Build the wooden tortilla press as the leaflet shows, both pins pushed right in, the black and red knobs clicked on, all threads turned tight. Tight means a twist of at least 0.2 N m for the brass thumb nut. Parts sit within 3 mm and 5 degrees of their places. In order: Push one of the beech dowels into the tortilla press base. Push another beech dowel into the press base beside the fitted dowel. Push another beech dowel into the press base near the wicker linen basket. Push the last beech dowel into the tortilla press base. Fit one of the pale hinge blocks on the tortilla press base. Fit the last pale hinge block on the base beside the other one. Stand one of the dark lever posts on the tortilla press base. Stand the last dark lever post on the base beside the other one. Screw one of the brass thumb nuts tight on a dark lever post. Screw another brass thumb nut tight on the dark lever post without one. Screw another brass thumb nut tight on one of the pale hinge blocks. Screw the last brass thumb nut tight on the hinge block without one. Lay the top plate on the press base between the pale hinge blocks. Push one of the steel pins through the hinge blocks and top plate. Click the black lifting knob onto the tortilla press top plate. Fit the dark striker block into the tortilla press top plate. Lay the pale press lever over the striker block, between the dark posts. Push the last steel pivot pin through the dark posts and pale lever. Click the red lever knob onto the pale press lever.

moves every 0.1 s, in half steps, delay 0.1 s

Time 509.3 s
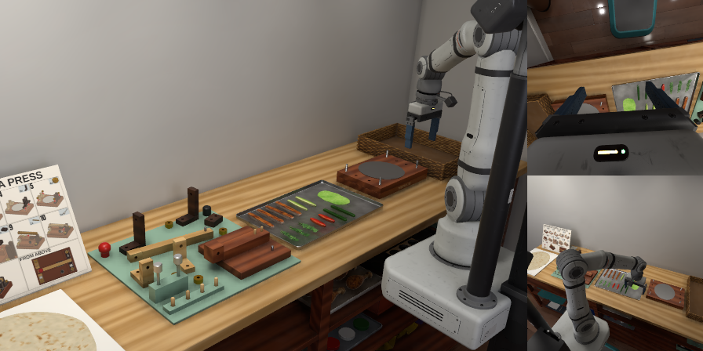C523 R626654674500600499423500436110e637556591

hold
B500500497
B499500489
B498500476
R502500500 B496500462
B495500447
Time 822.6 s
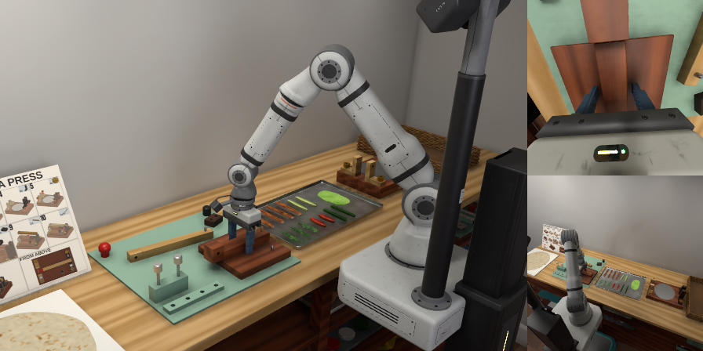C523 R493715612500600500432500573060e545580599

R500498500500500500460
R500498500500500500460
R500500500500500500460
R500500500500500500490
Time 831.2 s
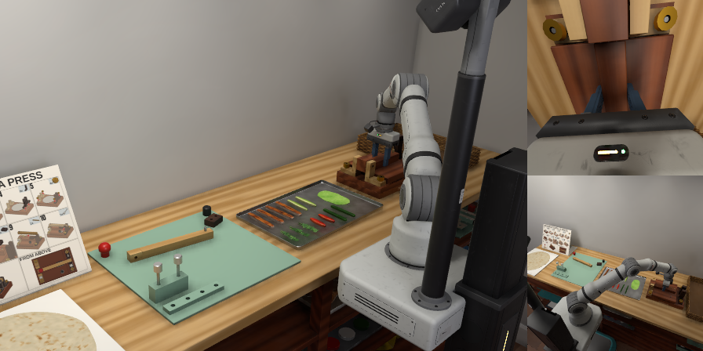C523 R616705758499600500431500572041e612611672

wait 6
R500500500
hold
hold
R500480500
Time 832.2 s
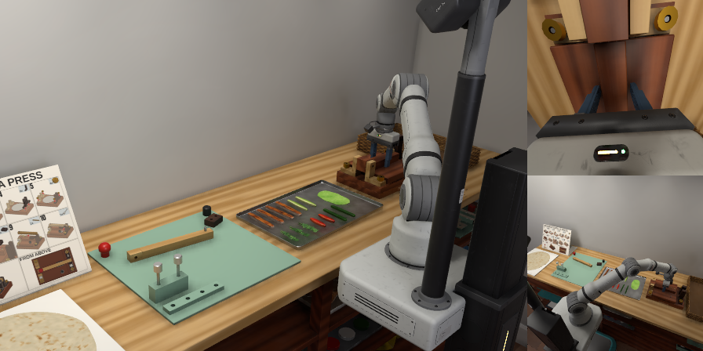C523 R616706758499600500431500572054e612611672

R500454498500500500488
R494428492
R485418481
R464436456
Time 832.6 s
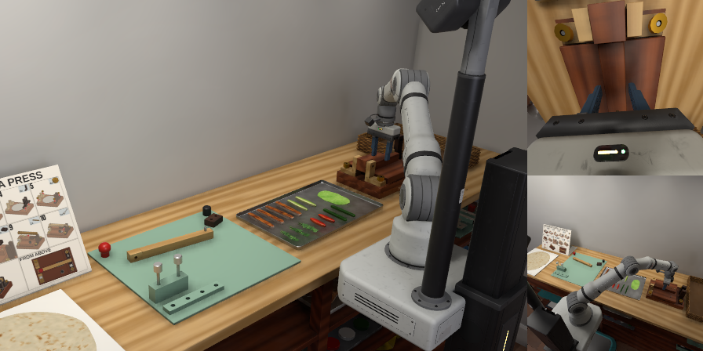C523 R615697757499600500431500572044e612607670

R442464433500498500500
R428486418500496500500
R421498410
R419502406500498500500
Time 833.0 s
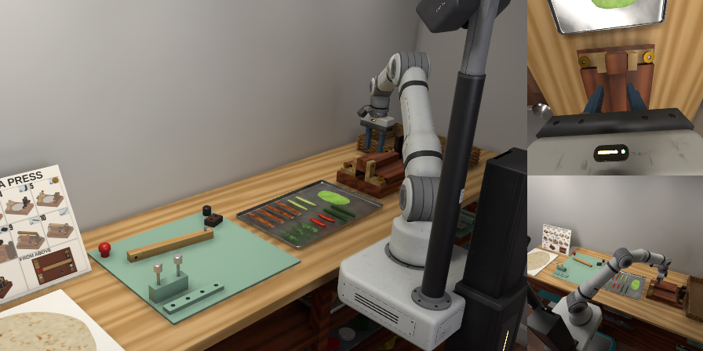C523 R604688744500600500430499571042e607592659

R419500404500498500500
R419500404498496500500
R419502406
R419502408
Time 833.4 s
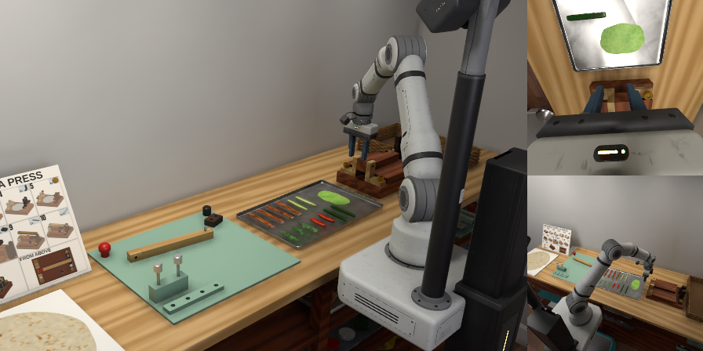C523 R587688723500600500429500570042e599579646

R419500406500496500500
R419500406
R419502406498498502500
R419502406498498502500
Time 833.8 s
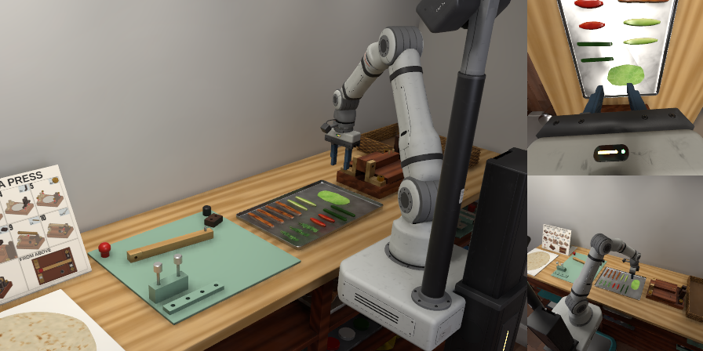C523 R569689703500600501427500568042e592572634

R419502406498496500500
R419500406
R419502406500496502500
R419502406
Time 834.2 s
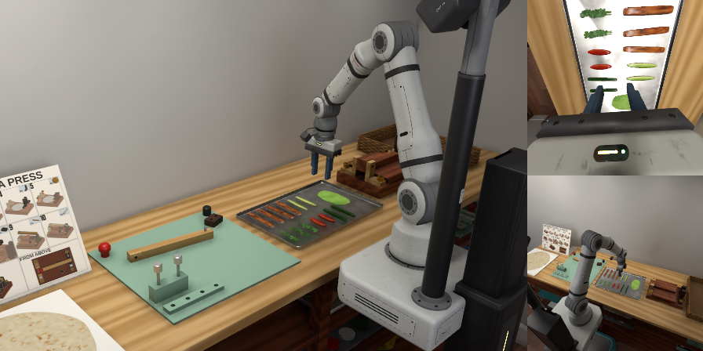C523 R552689682501600500426500567042e585567623

R417500406498498500500
R417502406498498500500
R417502406498496502500
R419500406
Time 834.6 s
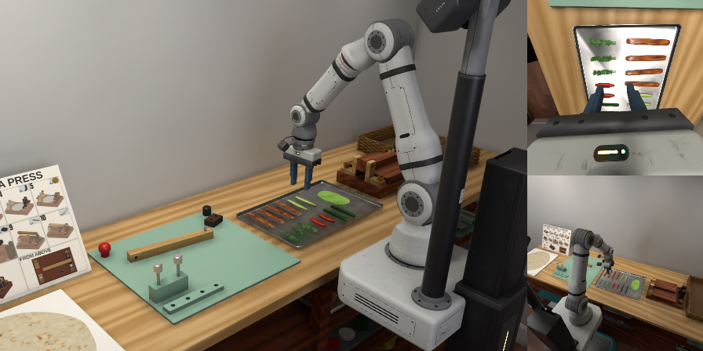C523 R534690662501600500424500565042e579565613

R419500406500498500500
R417502406500496500500
R415502406
R417502406498498502500
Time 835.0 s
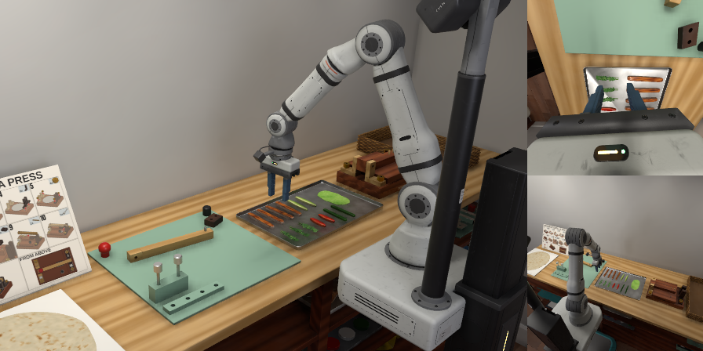C523 R517690641501600501423500563042e572565605

R417500406498498502500
R417502406498496500500
R415502406
R417502406498498500500
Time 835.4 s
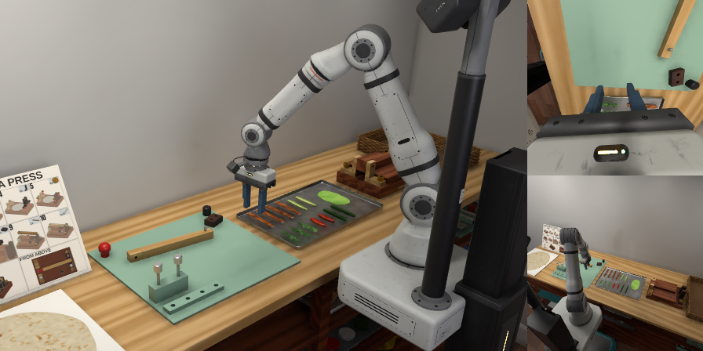C523 R499690621500600501421500562042e563568598

R417500406498496502500
R417500404
R417502404500498500500
R417502406500498500500
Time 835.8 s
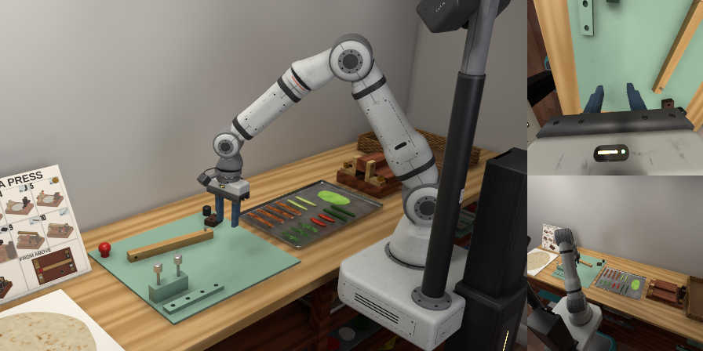C523 R482690600500600500420500560042e553573590

R417502408498496500500
R421502408
R425504414498498502500
R442504433500498502500
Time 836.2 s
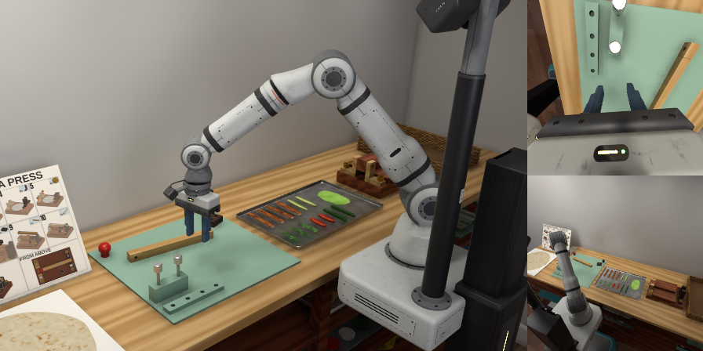C523 R464691580501600500419501558042e541581581

R464506458
R483506481
R494506494
hold
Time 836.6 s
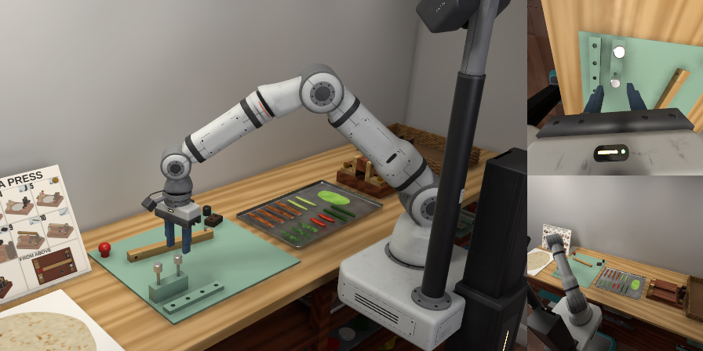C523 R455692569501600500418500558042e535587576

hold
hold
hold
R500514500
R500530500
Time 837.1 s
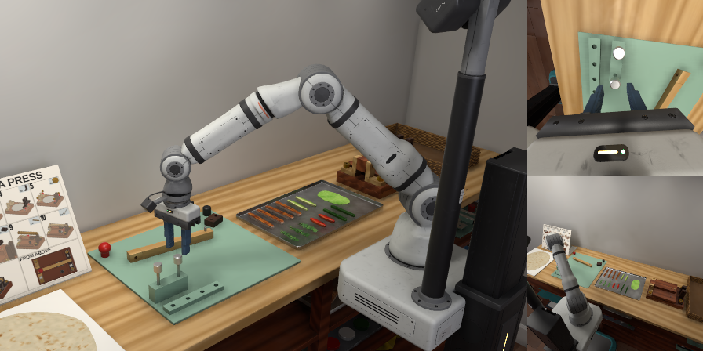C523 R455693569500600500418500558042e535588576

R500538500
R500534500498498500500
R502520500
R502506502500500500500
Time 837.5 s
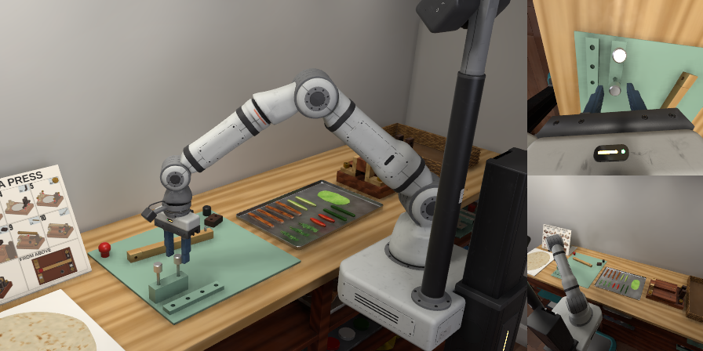C523 R455700569500600500418500557042e533590576

hold
R500500500500500500460
R500500500500500500460
R500500500500500500462
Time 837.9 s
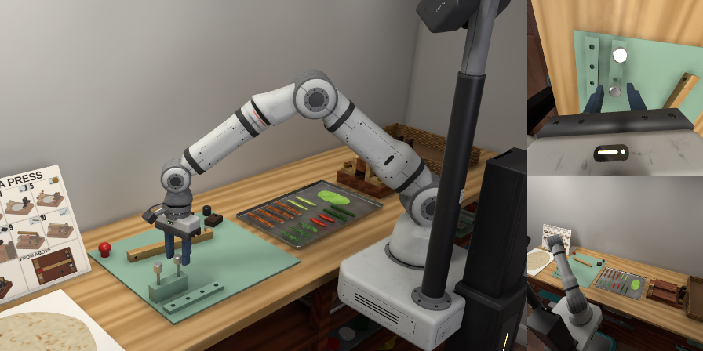C523 R455701569500600500418501557038e532591576

hold
hold
hold
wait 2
R500476500
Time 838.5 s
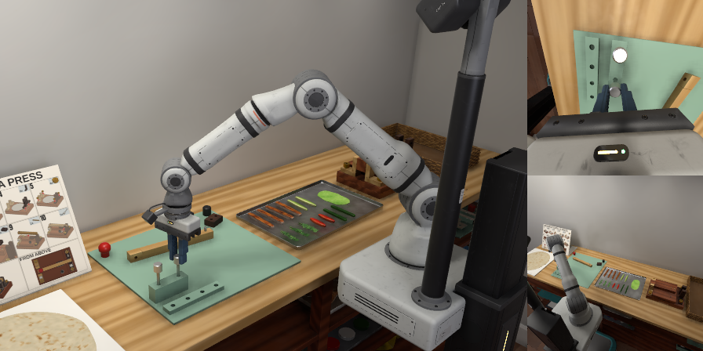C523 R455701569500600500418501557021e532591576

R500450500
R502414500
R502396504
R509410522496504498500
